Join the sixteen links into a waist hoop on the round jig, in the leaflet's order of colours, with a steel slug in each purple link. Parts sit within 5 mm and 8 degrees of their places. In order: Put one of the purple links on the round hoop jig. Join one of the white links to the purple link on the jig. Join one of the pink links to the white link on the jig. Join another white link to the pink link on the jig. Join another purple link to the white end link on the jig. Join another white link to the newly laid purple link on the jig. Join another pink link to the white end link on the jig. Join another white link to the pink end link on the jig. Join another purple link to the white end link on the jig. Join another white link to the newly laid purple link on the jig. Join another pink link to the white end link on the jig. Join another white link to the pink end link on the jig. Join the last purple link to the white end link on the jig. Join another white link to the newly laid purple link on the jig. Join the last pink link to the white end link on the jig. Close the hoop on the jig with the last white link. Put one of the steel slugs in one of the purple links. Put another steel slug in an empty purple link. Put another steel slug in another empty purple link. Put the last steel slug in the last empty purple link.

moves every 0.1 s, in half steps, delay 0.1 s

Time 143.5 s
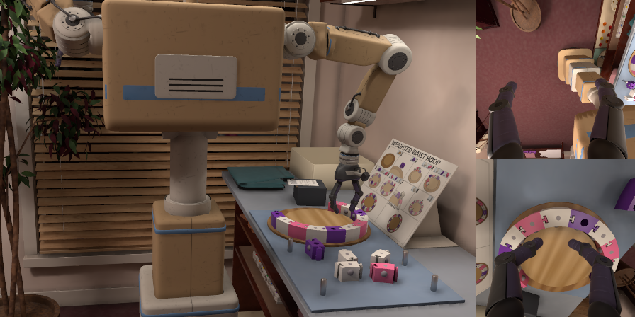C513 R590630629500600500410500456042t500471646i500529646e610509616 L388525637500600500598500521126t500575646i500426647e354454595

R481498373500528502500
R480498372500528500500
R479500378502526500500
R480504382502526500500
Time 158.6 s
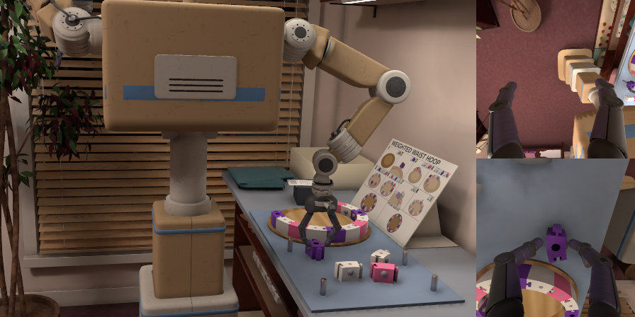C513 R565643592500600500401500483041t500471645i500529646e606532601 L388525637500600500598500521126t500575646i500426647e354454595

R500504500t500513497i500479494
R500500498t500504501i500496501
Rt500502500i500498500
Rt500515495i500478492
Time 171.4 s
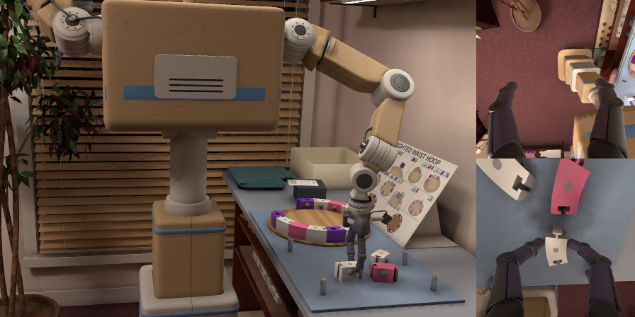C513 R584644562500600500509500400037t500473646i500527646e606533592 L388525637500600500598500521126t500575646i500426647e354454595

R500498500t500505499i500493499
Rt500518494i500474490
Rt500529486i500457476
R500496498t500532484i500455473
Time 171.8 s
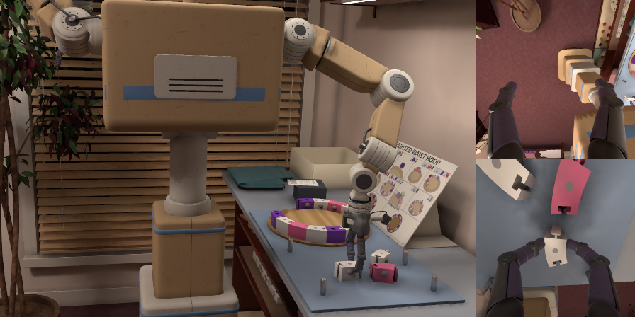C513 R584645562500600500509500400030t500476645i500523646e606533592 L388525637500600500598500521126t500575646i500426647e354454595

R500482498t500533483i500454472
R500462498
R498440500t500532484
R497426507500498500500
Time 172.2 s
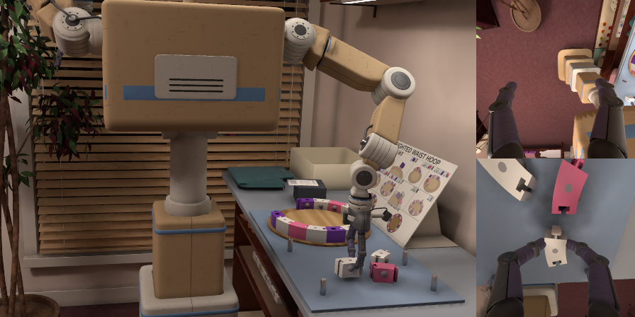C513 R584641562500600500509500400028t500478645i500522645e607531593 L388525637500600500598500521126t500575646i500426647e354454595

R491438534502496502500
R486462565502494502500
R480484596500492500500
R475494615500490500500
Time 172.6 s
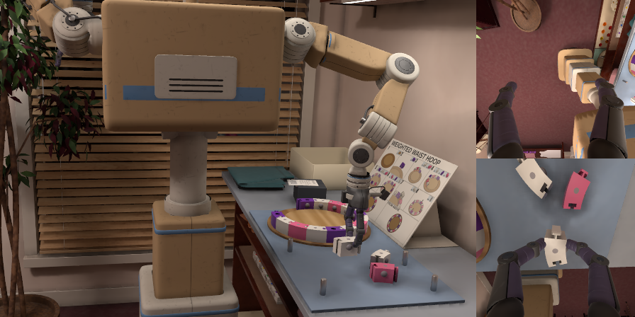C513 R583629570500600500511500401028t500478645i500522645e610521599 L388525636500600500598500521126t500575646i500426647e354454595

R472496624500490502500
R472496622500490502500
R472498624500490500500
R474498623500488500500
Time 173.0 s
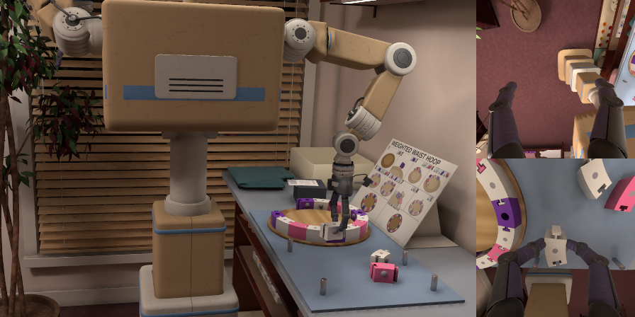C513 R577629596500600500519500402028t500478645i500522645e611514610 L388525637500600500598500521126t500575646i500426647e354454595

R476496621500488500500
R476496623500490500500
R476496623498490500500
R474496621498490500500
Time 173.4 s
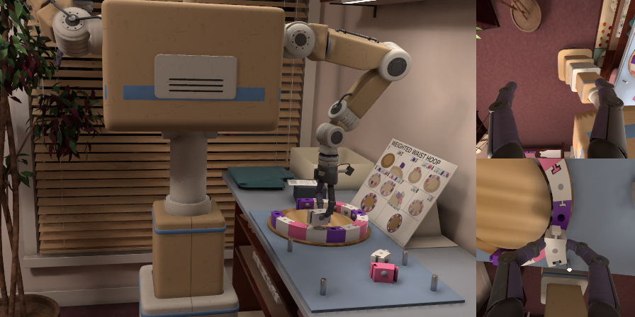C513 R572629624500600501527501404028t500478645i500522645e609515616 L388525637500600500598500521126t500575646i500426647e354454595

R474496619500490498500
R474498621500488498500
R472498622500488498500
R472496622500490500500
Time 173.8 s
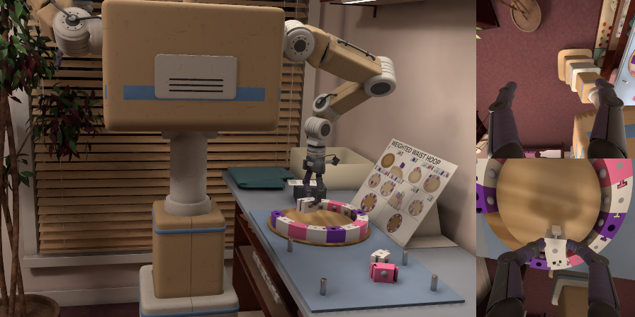C513 R567628651500600501534501406028t500478645i500522645e603528624 L388525637500600500598500521126t500575646i500426647e354454595

R474496619500490500500
R475500613500488498500
R479508588502490498500
R485514561502494498500
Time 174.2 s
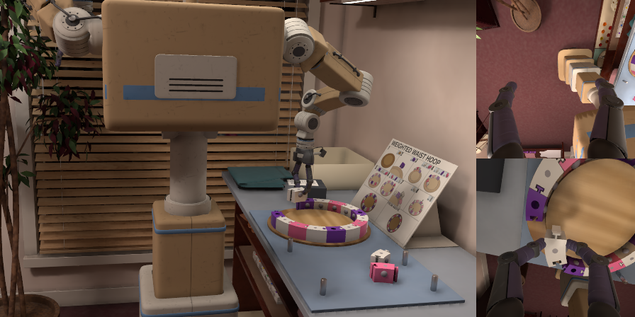C513 R561629678499600500542500409028t500478645i500522645e590537638 L388525637500600500598500521126t500575646i500426647e354454594

R492512529
R497506509
hold
R499498496502500500500
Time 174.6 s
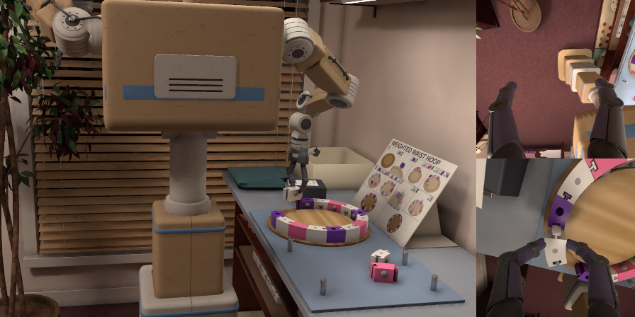C513 R559631686500600500544500410028t500478645i500522645e583539644 L388525637500600500598500521126t500575646i500426647e354454594

hold
R500498498
hold
hold
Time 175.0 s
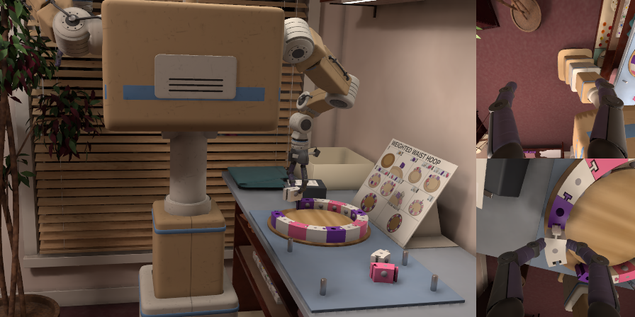C513 R559631686500600501544501410028t500478645i500522645e583539644 L388525637500600500598500521126t500575646i500426647e354454594

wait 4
R500500498498498500500
R502504498
R500506498
R499506496
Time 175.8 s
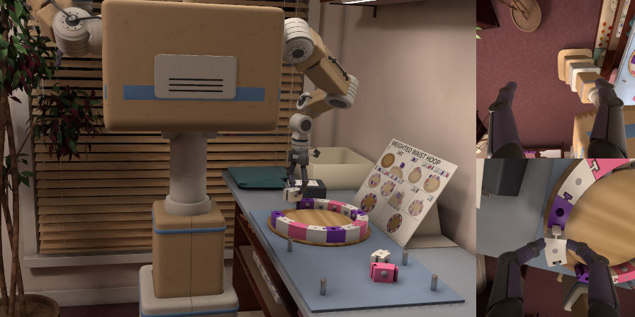C513 R559632686500600500545500411028t500478645i500522645e583539644 L388525637500600500598500521126t500575646i500426647e354454594

R499506496500500500500
R500508498
R500508498
R500506498
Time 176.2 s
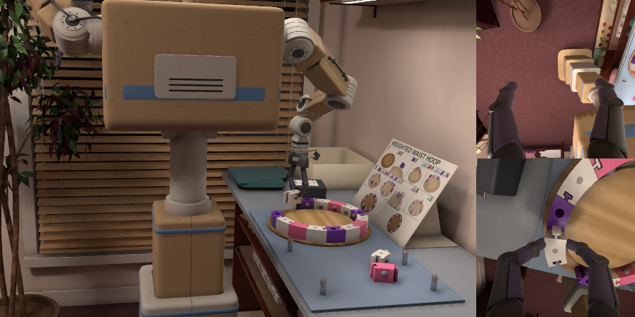C513 R559635686500600499545500411028t500478645i500522645e582540645 L388525637500600500598500521126t500575646i500426647e354454594

R500506498
R500508498
R500508498
R500506498
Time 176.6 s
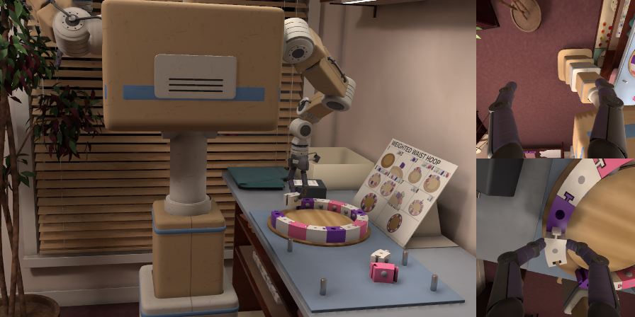C513 R560637686500600499545500411028t500478645i500522645e581541645 L388525637500600500598500521126t500575646i500426647e354454594

R500506498
R498506498
R498508498
R500508498
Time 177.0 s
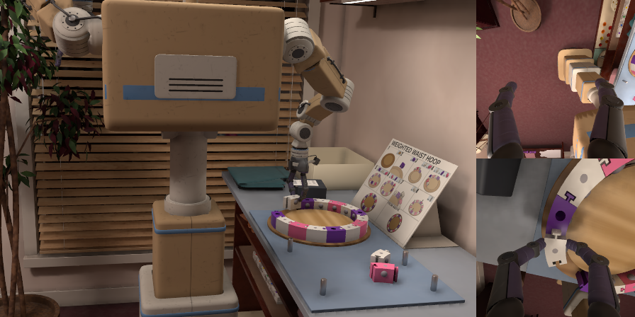C513 R560639686500600499545499411028t500478645i500522645e580542645 L388525637500600500598500521126t500575646i500426647e354454594

R500506498
R500506498
R500506498
R499506496
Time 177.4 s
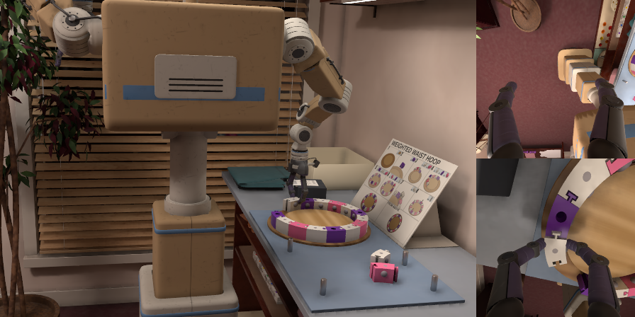C513 R560642687500600499545500411028t500478645i500522645e578543645 L388525637500600500598500521126t500575646i500426647e354454594

hold
R500498498
hold
hold
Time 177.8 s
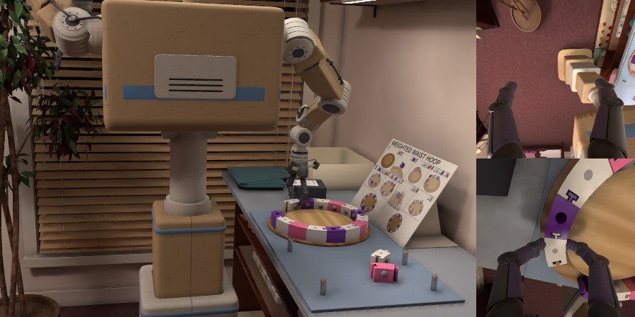C513 R560643686500600499545500411028t500478645i500522645e578544645 L388525637500600500598500521126t500575646i500426647e354454594

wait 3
R497496496
hold
R499496496
hold
hold
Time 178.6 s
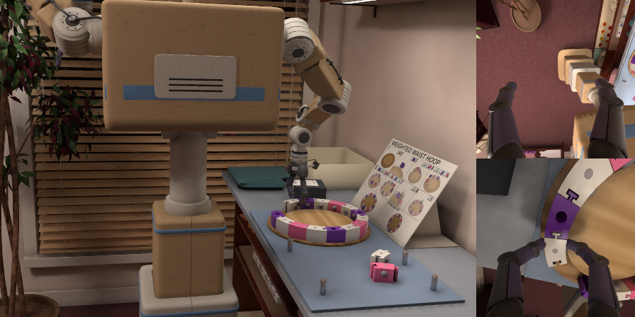C513 R559643686500600499545500411028t500478645i500522645e578544645 L388525637500600500598500521126t500575646i500426647e354454594

Rt500519493i500472488
Rt500502500i500497500
Rt500498500i500502500
Rt500496500i500503500
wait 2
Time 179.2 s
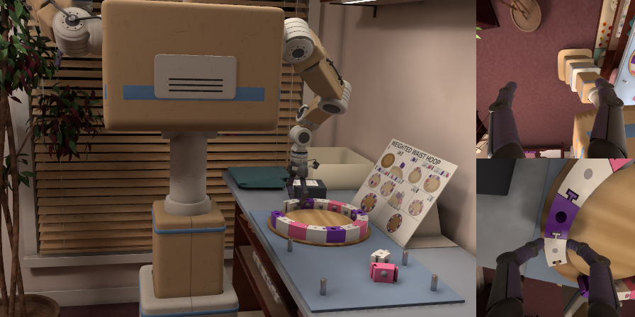C513 R559643686500600499545500411033t500475645i500525646e578544645 L388525637500600500598500521126t500575646i500426647e354454594

Ri500502500
Rt500499500
R500490498t500498501i500502501
R500478498
R503460491i500501501
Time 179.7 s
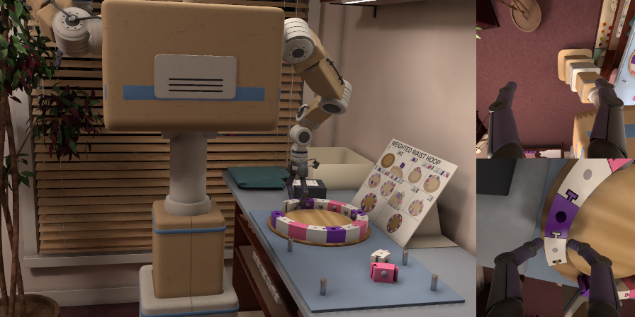C513 R559642686500600499545500411040t500471646i500528646e578544645 L388525637500600500598500521126t500575646i500426647e354454594

R505442481500502500500i500501500
R514442459500506500500
R527462427498510500500
R535480401498514500500
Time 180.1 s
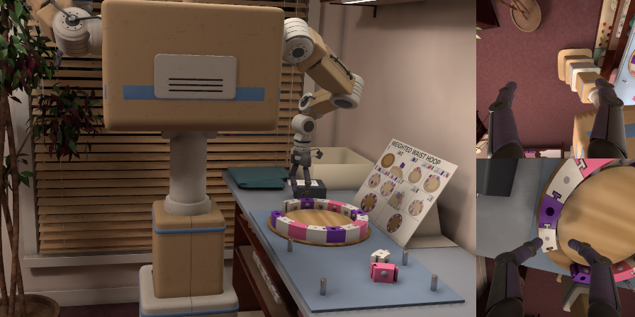C513 R562631680500600500542500409042t500471646i500529647e586539641 L388525637500600500598500521126t500575646i500426647e354454594

R540492391500516500500
R543498386498518502500
R542498388498518502500
R542498388500516502500
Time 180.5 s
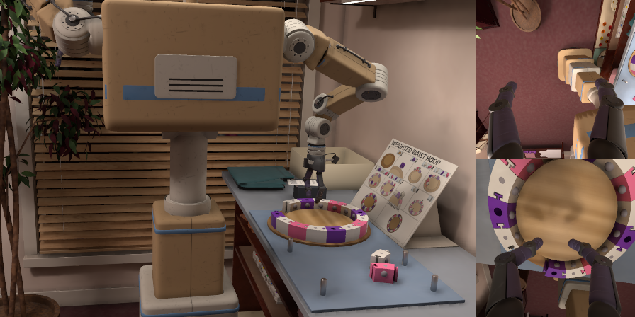C513 R571630657500600500531500405042t500471646i500529647e601531627 L388525636500600500598500521126t500575646i500426647e354454594

R541498384500516500500
R541498386498518500500
R542498388500518502500
R541496386500516502500
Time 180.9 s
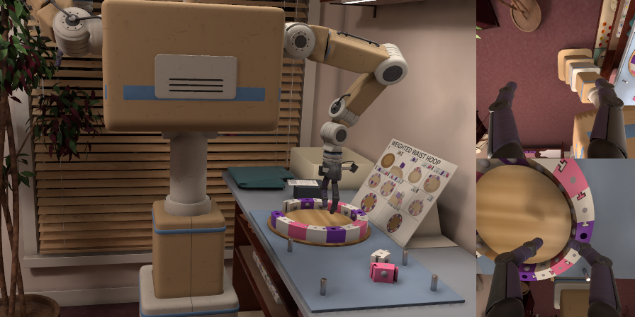C513 R580630632500600499518499402042t500471646i500529647e609517617 L388525637500600500598500521126t500575646i500426647e354454594

R542496388500516502500
R542498388502518500500
R543498386502518500500
R540498389502516500500
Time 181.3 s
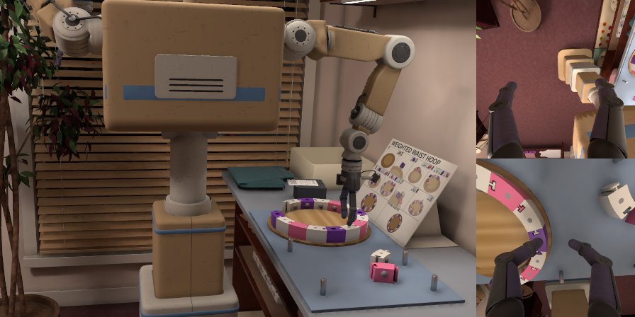C513 R589630608500600499505499400042t500471646i500529647e611507615 L388525637500600500598500521126t500575646i500426647e354454595

R541498386502518500500
R542498388502518500500
R542498388502516500500
R541500386500516500500
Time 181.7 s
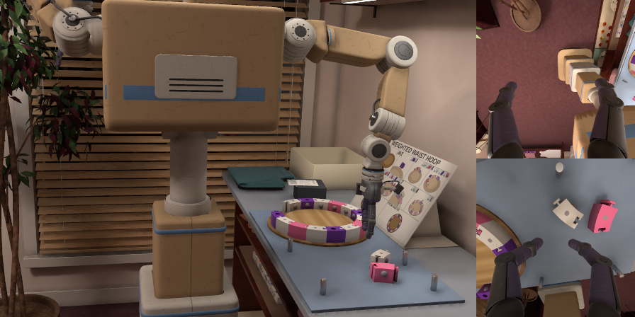C513 R598630587500600500494500400042t500471646i500529647e611511610 L388525637500600500598500521126t500575646i500426647e354454595

R540502391500518500500
R531512410502514500500
R521526436502510498500
R511530466e490538473
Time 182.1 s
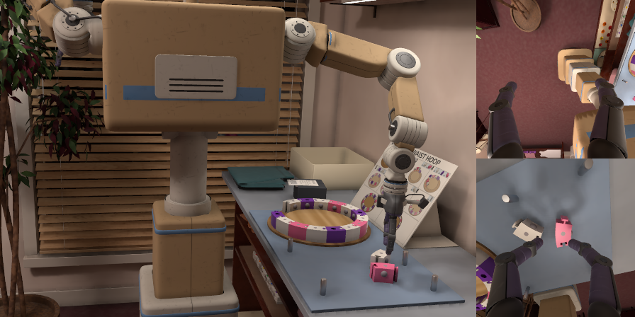C513 R607632563499600500481500402042t500471646i500529647e611519599 L388525637500600500598500521126t500575646i500426647e354454595

R504518487
R500506498
hold
hold
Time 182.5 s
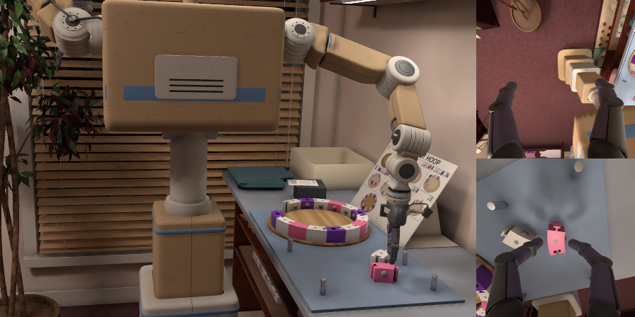C513 R608636560500600500480500402042t500471646i500529647e609525595 L388525637500600500598500521126t500575646i500426647e354454595

hold
hold
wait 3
R500506498
R498514498500502500500
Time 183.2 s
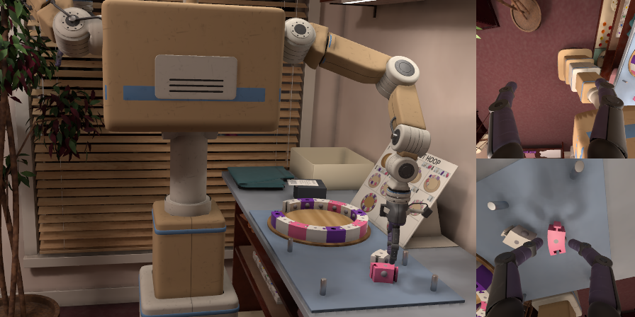C513 R608636560500600500480500402042t500471646i500529647e609524595 L388525637500600500598500521126t500575646i500426647e354454595

R498520498
R498524498
R498526498
R498524498t500505500i500495500
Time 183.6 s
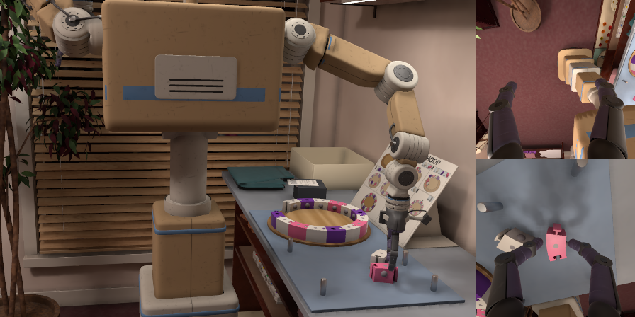C513 R608642560500600500479500402042t500471646i500529647e608528594 L388525637500600500598500521126t500575646i500426647e354454595

R500514498
R498506498t500505500i500495500
Rt500505500i500495500
Rt500501500i500498500
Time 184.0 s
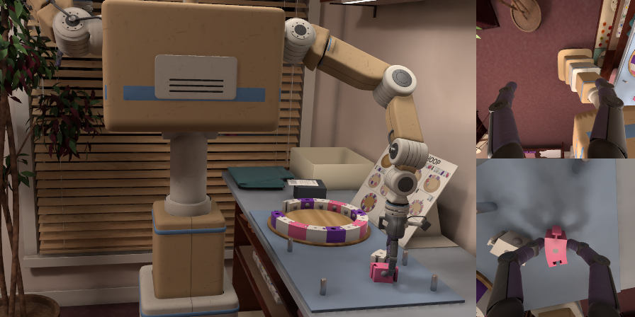C513 R608645560500600500479500402033t500476646i500525647e607530592 L388525637500600500598500521126t500575646i500426647e354454595

Rt500513495i500480493
Rt500525488i500463481
R500494498t500532484i500455474
R500482498i500455474
R500466498t500532484i500453472
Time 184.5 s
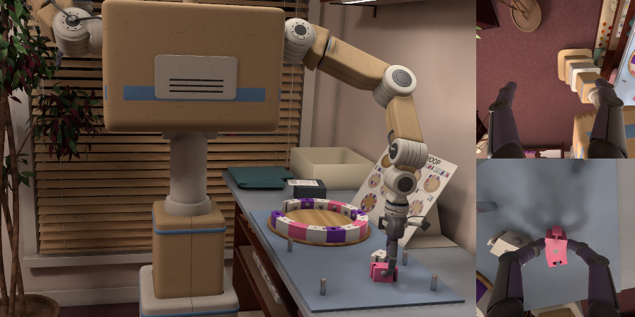C513 R608645560500600500479500402029t500478645i500523646e607530592 L388525637500600500598500521126t500575646i500426647e354454595

R498442498
R496426503
R486440524500494500500
R473460547500486502500
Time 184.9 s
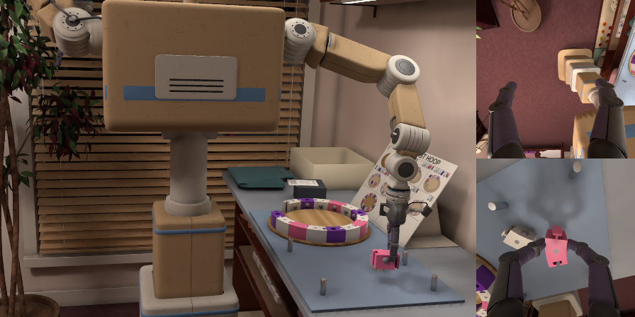C513 R608635560500600500479500402028t500479645i500523646e610522597 L388525637500600500598500521126t500575646i500426647e354454595

R461480575500480502500
R450492597500474500500t500531484i500454473
R443496606500472500500
R442498608500472502500
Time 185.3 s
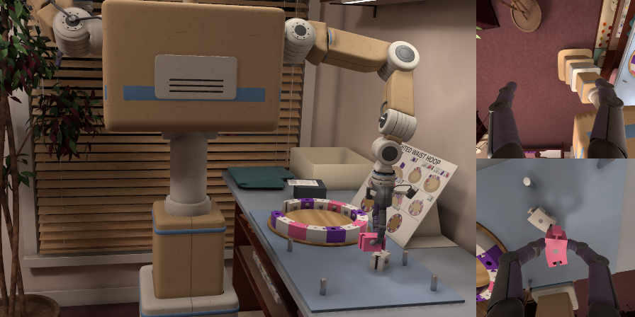C513 R600629576501600500493500400028t500479645i500523646e611514606 L388525637500600500598500521126t500575646i500426647e354454595

R443498606500472502500
R444496608500472502500
R443496606500472502500
R443496606500472500500
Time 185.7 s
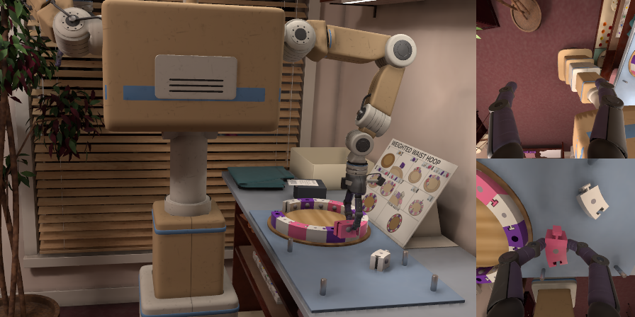C513 R587629600500600500515500401028t500479645i500523646e611508613 L388525637500600500598500521126t500575646i500426647e354454595

R443498606500472500500
R445496606500472500500
R443496606500470500500t500532484i500453472
R444496608500470500500
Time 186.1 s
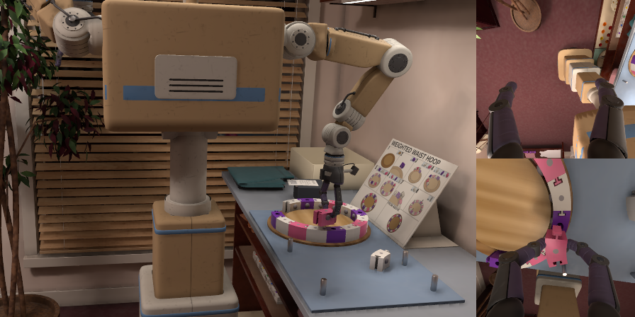C513 R575629624500600501535501406028t500479645i500523646e610513616 L388525637500600500598500521126t500575646i500426647e354454595

R446498608500472498500
R443498606498472498500
R445498602498472498500e445566563
R443496606500470498500
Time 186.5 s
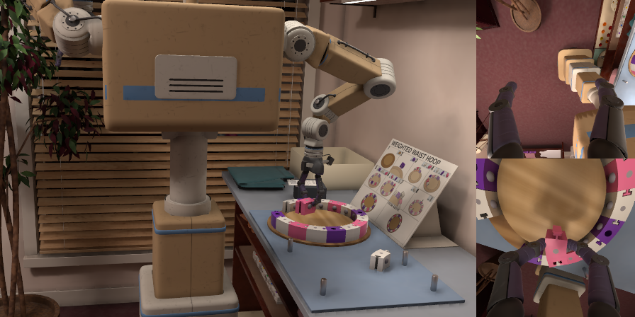C513 R563629648499600500555501416028t500479645i500523646e603529623 L388525637500600500598500521126t500575646i500426647e354454594

R445496604500472500500
R448500595500474500500
R458508571502480498500e442514559
R471512551502486498500
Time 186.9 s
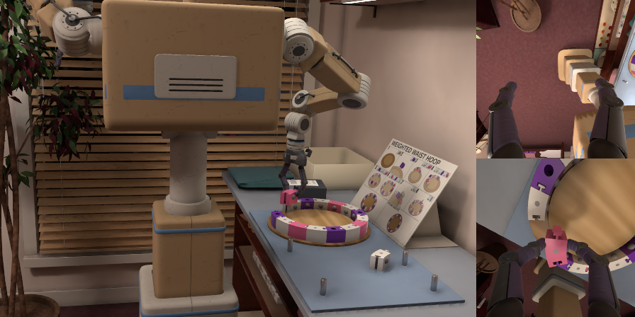C513 R553628668499600500569500428028t500479645i500523646e589539638 L388525637500600500598500521126t500575646i500426647e354454594

R486510526502492500500
R497506505
hold
hold
